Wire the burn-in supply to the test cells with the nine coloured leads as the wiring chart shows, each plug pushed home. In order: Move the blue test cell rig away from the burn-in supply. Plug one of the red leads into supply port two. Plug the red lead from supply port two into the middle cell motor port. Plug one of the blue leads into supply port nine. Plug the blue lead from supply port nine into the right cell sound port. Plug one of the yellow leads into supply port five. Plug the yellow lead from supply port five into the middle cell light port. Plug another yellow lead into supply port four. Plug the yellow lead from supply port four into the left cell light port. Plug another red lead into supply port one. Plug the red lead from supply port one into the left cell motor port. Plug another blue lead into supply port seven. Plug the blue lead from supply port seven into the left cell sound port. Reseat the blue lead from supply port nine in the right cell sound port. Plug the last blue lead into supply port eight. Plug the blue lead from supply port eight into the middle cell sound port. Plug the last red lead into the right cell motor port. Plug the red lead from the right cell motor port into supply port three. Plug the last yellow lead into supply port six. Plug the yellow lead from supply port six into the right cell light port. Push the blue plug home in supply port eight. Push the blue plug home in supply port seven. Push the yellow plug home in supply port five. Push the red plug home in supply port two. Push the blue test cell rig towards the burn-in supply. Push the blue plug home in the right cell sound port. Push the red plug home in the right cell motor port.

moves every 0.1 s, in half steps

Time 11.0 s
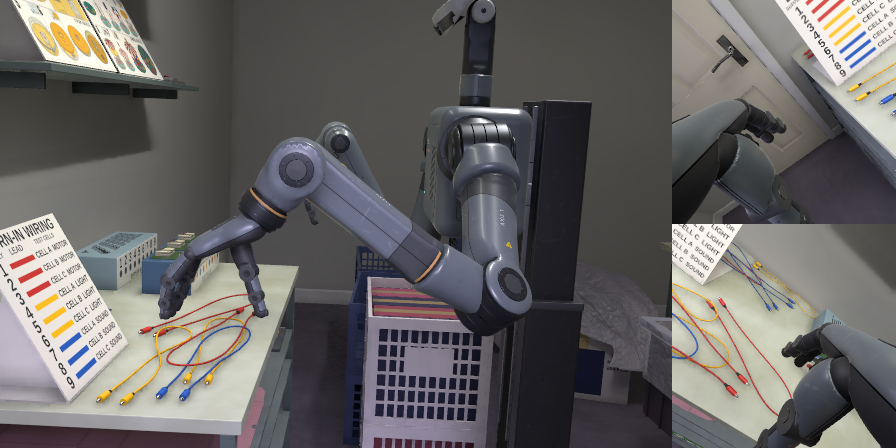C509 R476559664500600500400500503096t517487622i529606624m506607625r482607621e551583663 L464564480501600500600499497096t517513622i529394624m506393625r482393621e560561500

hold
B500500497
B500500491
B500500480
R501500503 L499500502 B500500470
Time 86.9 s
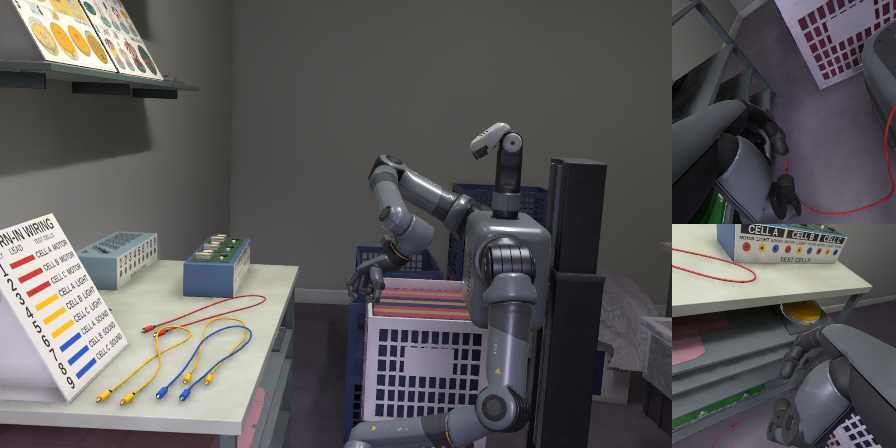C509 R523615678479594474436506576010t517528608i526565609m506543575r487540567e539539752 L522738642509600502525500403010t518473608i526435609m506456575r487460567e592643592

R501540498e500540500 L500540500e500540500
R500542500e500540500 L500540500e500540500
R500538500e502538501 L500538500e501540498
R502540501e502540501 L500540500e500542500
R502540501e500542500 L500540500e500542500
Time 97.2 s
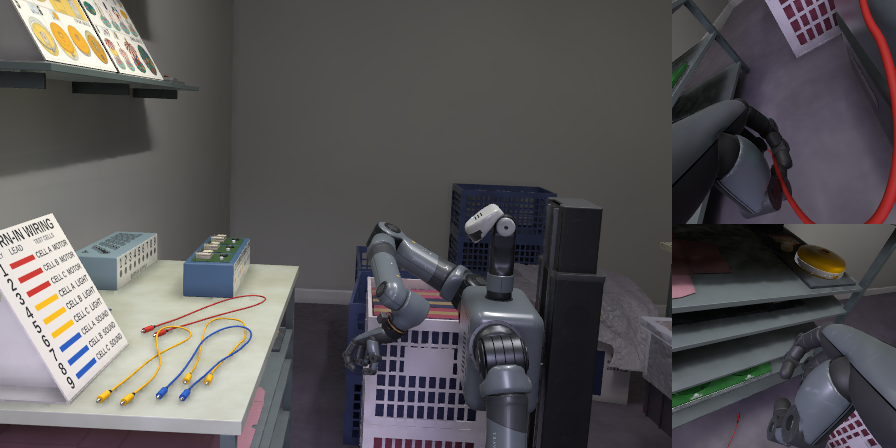C509 R523659678479594475436506576010t517528608i526565609m506543575r487540567e540587753 L529785643509600502525500403000t515457607i524451609m506455563r486457556e597692590

R500460500e500460500 L500460500e500460500
R500462500e498460499 L500460500e499460502
R500458500e500458500 L500458500e500458500
R500456500e500458500 L500456500e500458500
R500458500e500458500 L500456500e500458500
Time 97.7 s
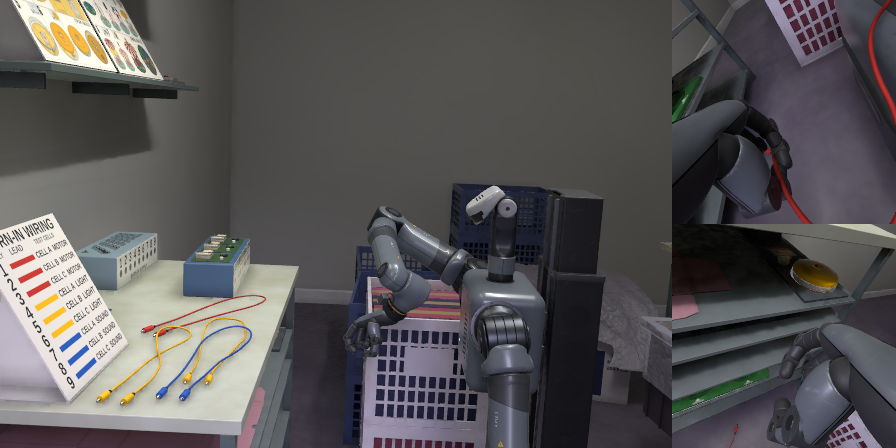C509 R523648678479594475436506576010t517528608i526565609m506543575r487540567e540576753 L529773643509600502525500403000t515457607i524451609m506455563r486457556e597681590

R500462500e498460499 L500460500e499458502
R500460500e498458499 L500460500e499458502
R500456500e500456500 L500456500e500458500
R500456500e500456500 L500456500e500458500
R500456500e500458500 L500458500e500458500
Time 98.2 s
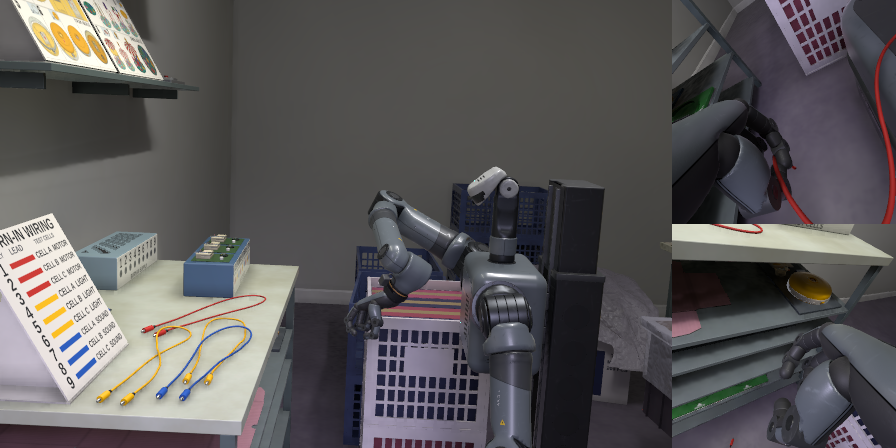C509 R523636678479594474436506576010t517528608i526565609m506543575r487540567e540564753 L529762643509600502525500403000t515457607i524451609m506455563r486457556e597669590

R500460500e500458500 L500460500e497458501
R500458500e500458500 L500456500e498458499
R501458498e500458500 L500458500e500458500
R500460500e500460500 L500460500e499460502
R500460500e500460500 L500460500e499460502
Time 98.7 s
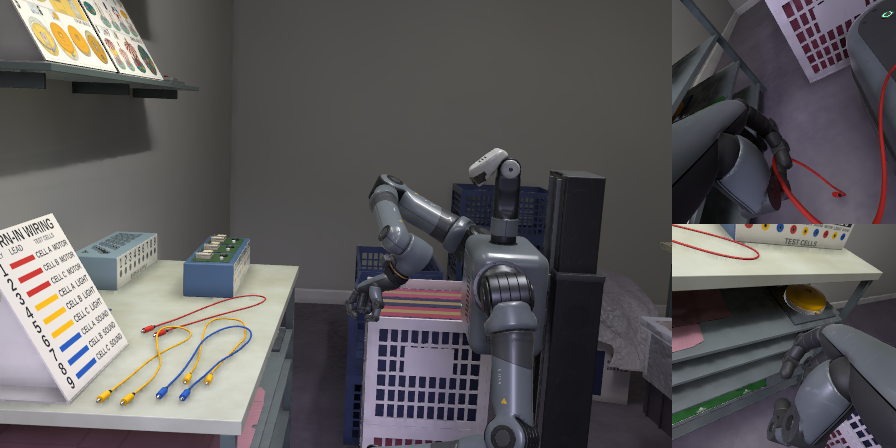C509 R523625678479594474436506576010t517528608i526565609m506543575r487540567e540553753 L529750643509600502525500403000t515457607i524452609m506455563r486457556e597658590

R502458501e502458501 L500458500e500460500
R502458501e502458501 L500458500e500460500
R500460500e500460500 L500460500e498460499
R500462500e498462499 L500462500e497460501
R500458500e500460500 L500458500e500458500
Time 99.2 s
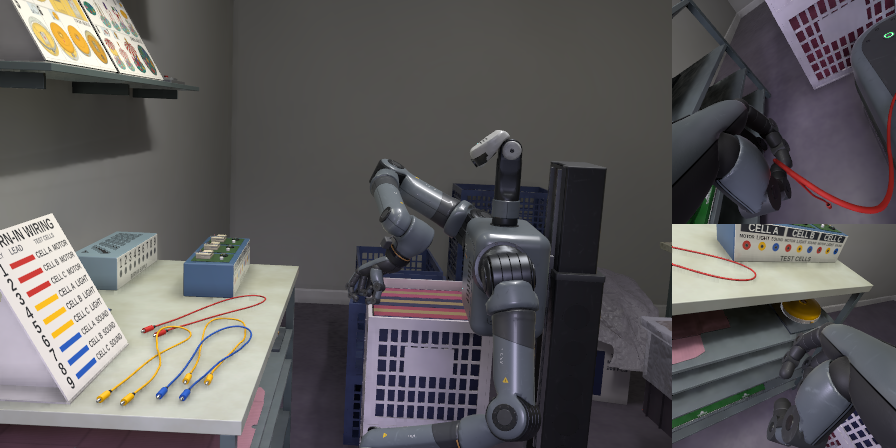C509 R523614678479594475436506576010t517528608i526565609m506543575r487540567e540542753 L529739643509600502525500403000t515457607i524452608m506455563r486457556e597647590

R500460500e500458500 L500458500e499460502
R500458500e500458500 L500458500e500460500
R500458500e500460500 L500458500e500460500
R500458500e500458500 L500458500e500458500
R500458500e500458500 L500460500e499458502
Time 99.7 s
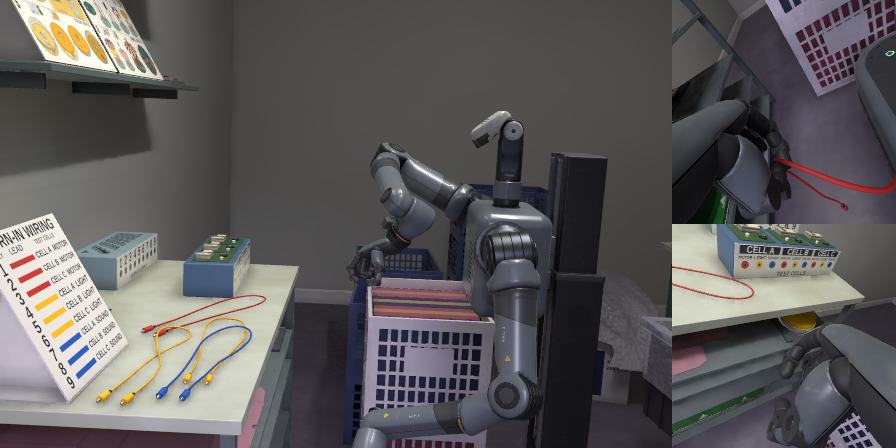C509 R523602678479594474436506576010t517528608i526565609m506543575r487540567e540530753 L529728643509600502525500403000t515457607i524452608m506455563r486457556e597635590

R500460500e500460500 L500460500e499458502
R500460500e500460500 L500458500e500458500
R500458500e500458500 L500458500e500458500
R500456500e500456500 L500456500e500458500
R500456500e500458500 L500456500e500458500
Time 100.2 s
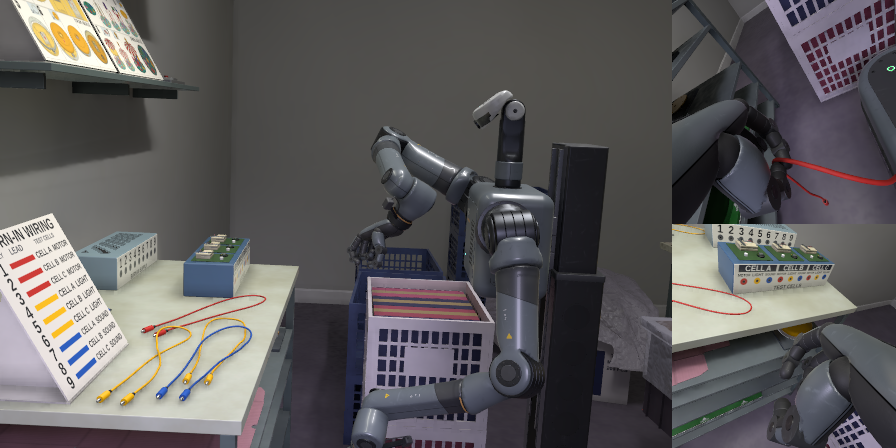C509 R523590678479594474436506576010t517528608i526565609m506543575r487540567e540519753 L529716643509600502525500403000t515457607i524452608m506455563r486457556e597624590

R500460500e500458500 L500460500e498458499
R500460500e500458500 L500460500e498458499
R500460500e500460500 L500460500e499460502
R502464501e498462499 L500464500e498460503
R502472501e497464498 L502472501e495462504
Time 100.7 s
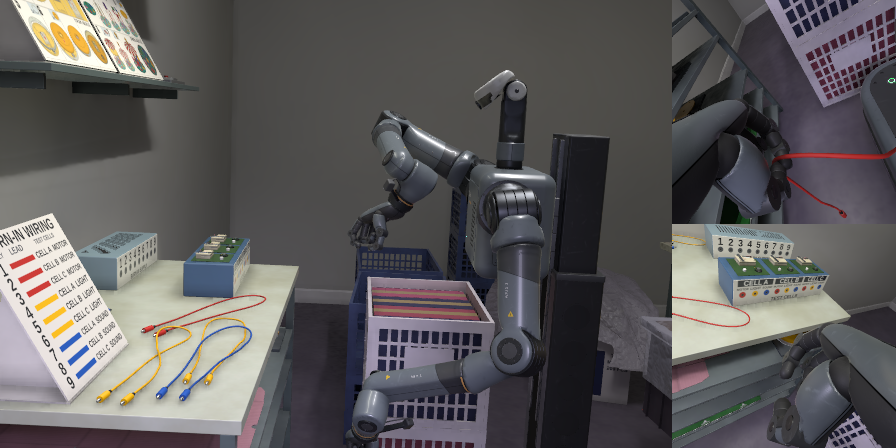C509 R523580678479594474436506576010t517528608i526565609m506543575r487540567e540508753 L529706643509600502525500403000t515457607i524452608m506455563r486457556e597612591

R500478500e497472498 L499476502e496470502
R498484499e498482499 L500484500e499482502
R500490500 L500490500
hold
hold
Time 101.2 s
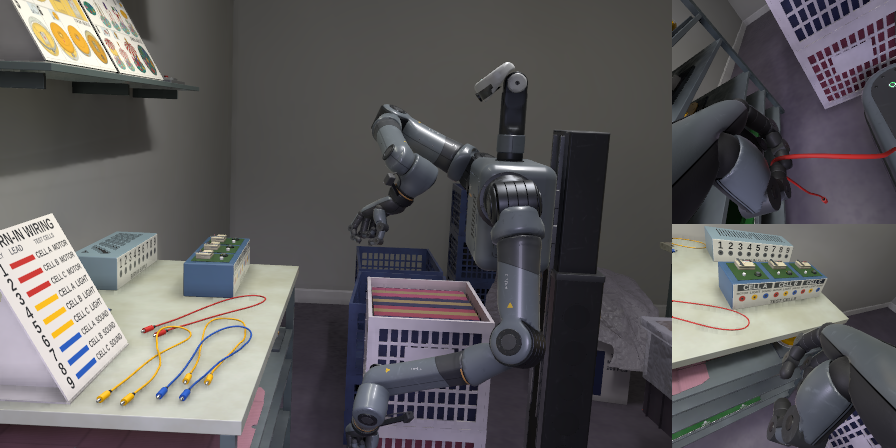C509 R523577678479594474436506576010t517528608i526565609m506543575r487540567e539503752 L528703643509600502525500403000t515457607i524452608m506455563r486457556e596608591

hold
hold
hold
hold
R500496500 L501496498
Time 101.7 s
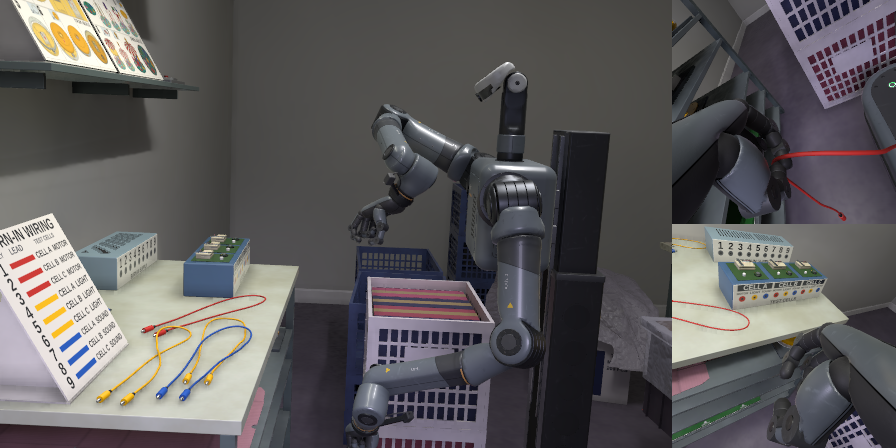C509 R523577678479594474436506576010t517528608i526565609m506543575r487540567e539503752 L529703643509600502525500403000t515457607i524452608m506455563r486457556e596608591

R500488500e500488500 L501488498e500488500
R500474500e498474499 L500474500e499472502
R500460500e500462500 L499462502e499460502
R500452500e502456501 L500452500e501458498
R500448500e503454502 L500448500e503456495
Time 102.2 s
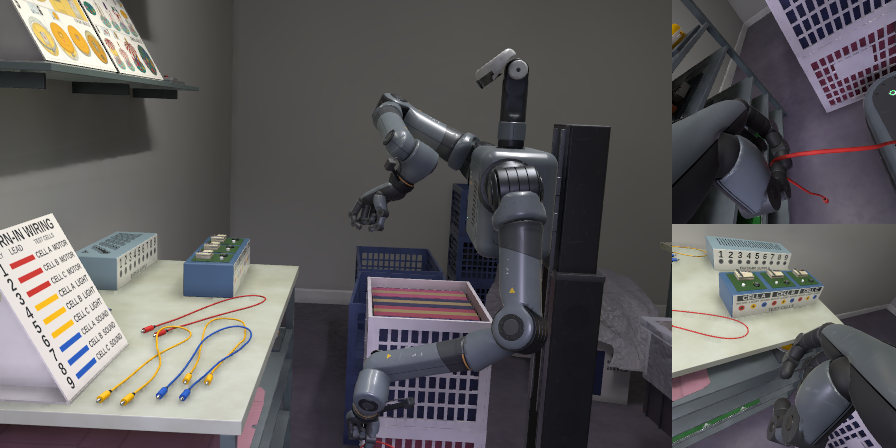C509 R523567678479594474436506576010t517528608i526565609m506543575r487540567e539496753 L529693643509600502525500403000t515457607i524452608m506455563r486457556e597600591

R502452501e502456501 L500450500e502458497
R500458500e500458500 L502456501e500458500
R500458500e500458500 L500458500e500458500
R501460498e500458500 L500460500e499460502
R501460498e500458500 L499460502e499460502
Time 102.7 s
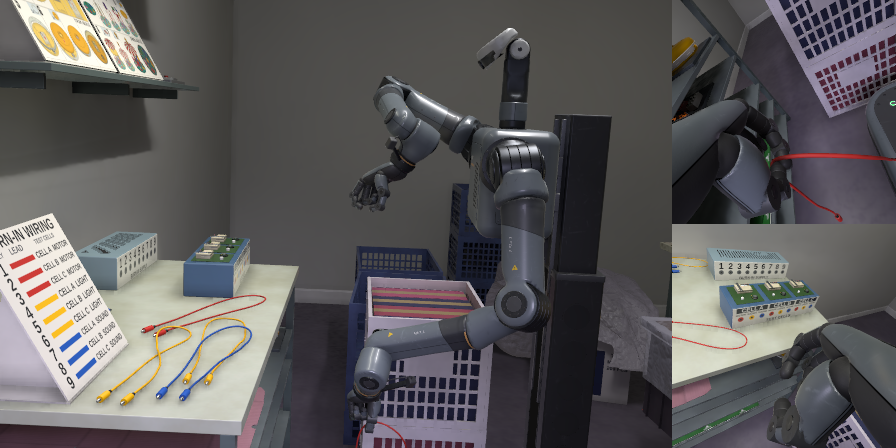C509 R523556678479594474436507576010t517528608i526565609m506543575r487540567e540484753 L529681643509600502525500403000t515457607i524452608m506455563r486457556e597589590

R502460501e500460500 L500460500e499460502
R500460500e500460500 L500458500e500458500
R500464500e498462499 L500464500e496460502
R500478500e497470498 L500478500e494466505
R500492500
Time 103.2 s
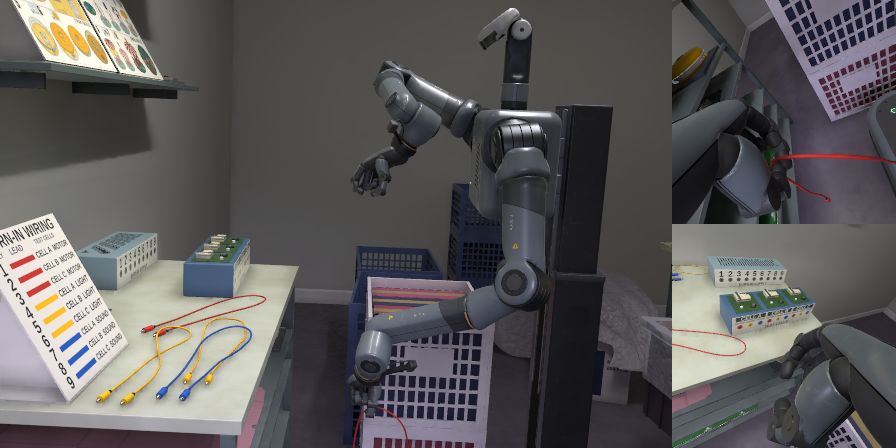C509 R523547678479594474436507576010t517528608i526565609m506543575r487540567e539474752 L529673643509600502525500403000t515457607i524452608m506455563r486457556e596578591

hold
hold
hold
hold
hold
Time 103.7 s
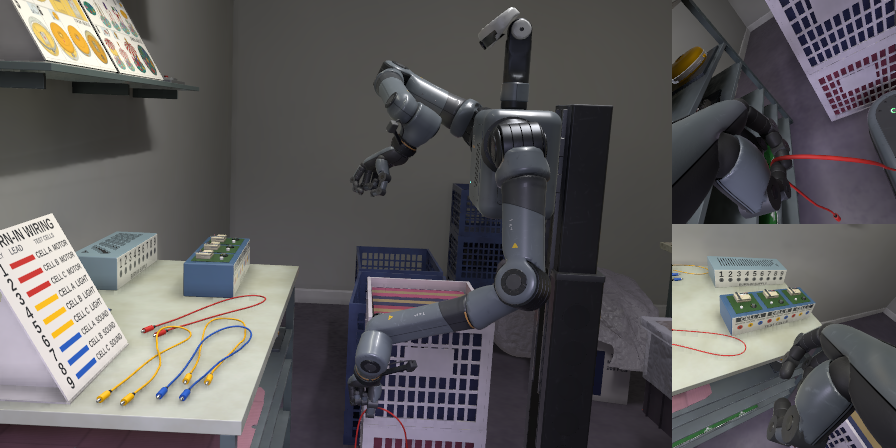C509 R523547678479594474436506576010t517528608i526565609m506543575r487540567e539473752 L529673643509600502525500403000t515457607i524452608m506455563r486457556e596578591

L500498500
hold
hold
hold
hold
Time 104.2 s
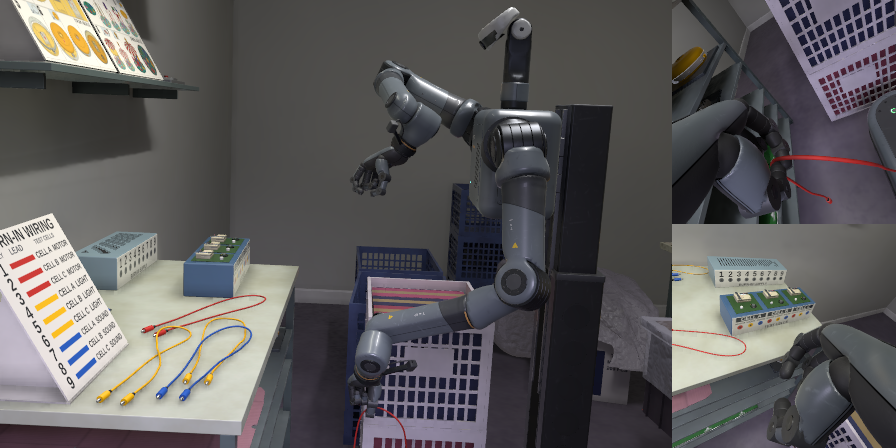C509 R523547678479594474436506576010t517528608i526565609m506543575r487540567e539473752 L529673643509600502525500403000t515457607i524452608m506455563r486457556e596578591

hold
hold
hold
hold
hold
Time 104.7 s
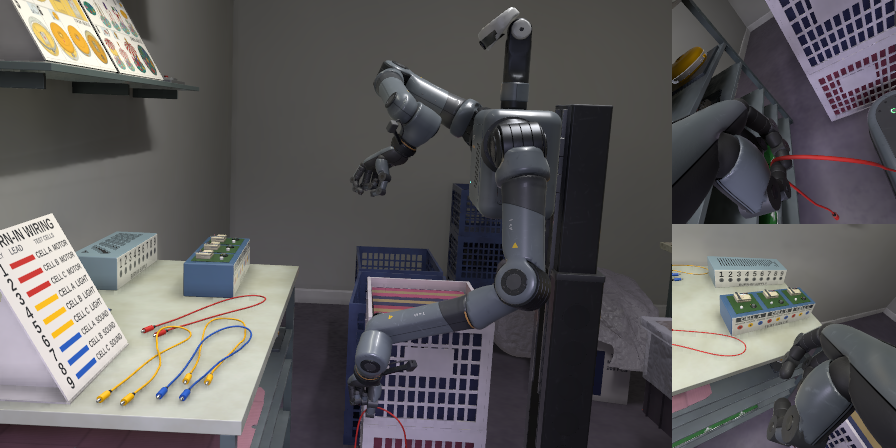C509 R523547678479594474436506576010t517528608i526565609m506543575r487540567e539473752 L529673643509600502525500403000t515457607i524452608m506455563r486457556e596578591

hold
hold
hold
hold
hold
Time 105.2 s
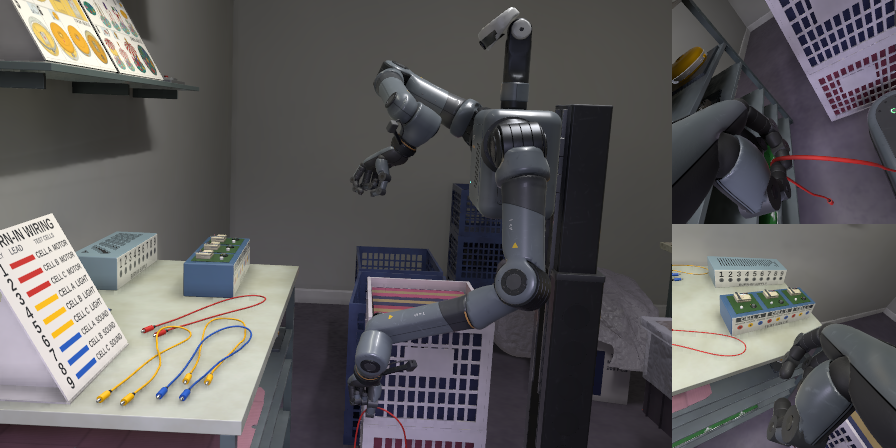C509 R523547678479594474436506576010t517528608i526565609m506543575r487540567e539473752 L529673643509600502525500403000t515457607i524452608m506455563r486457556e596578591

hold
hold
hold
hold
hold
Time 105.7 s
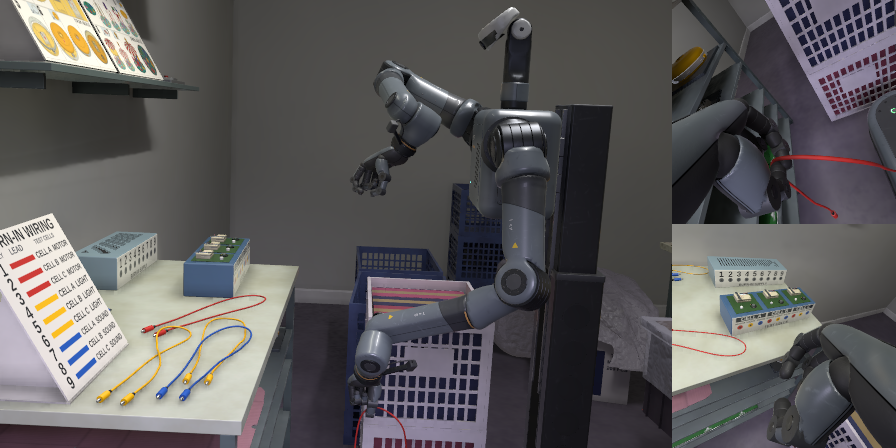C509 R523547678479594474436506576010t517528608i526565609m506543575r487540567e539473752 L529673643509600502525500403000t515457607i524452608m506455563r486457556e596578591

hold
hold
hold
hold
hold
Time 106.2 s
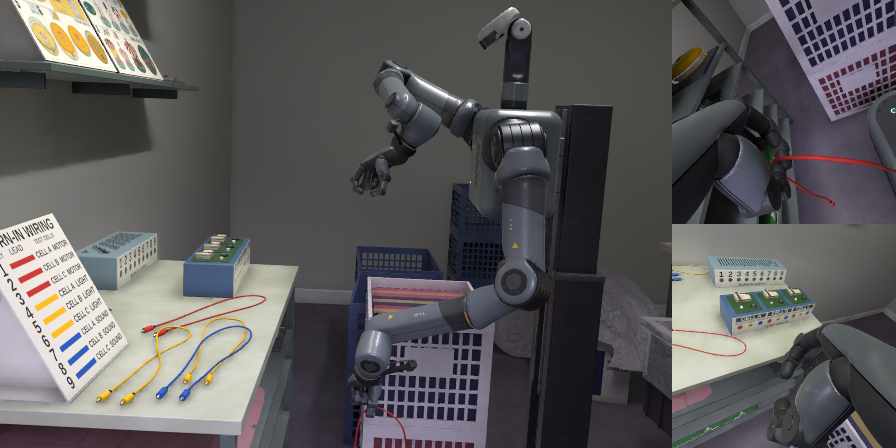C509 R523547678479594474436506576010t517528608i526565609m506543575r487540567e539473752 L529673643509600502525500403000t515457607i524452608m506455563r486457556e596578591

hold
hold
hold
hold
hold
